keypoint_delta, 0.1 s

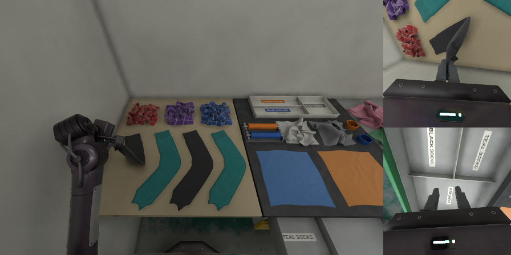R 503 604 -45, 17 98 3, -18 0 98, 36. L -297 492 355, -1 89 46, -24 44 -86, 4. Base. Head 0 49. Camera 1466, 0 75 66, 100 0 0

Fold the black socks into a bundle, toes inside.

R500500500 L505476518506489521504491512 B500500500
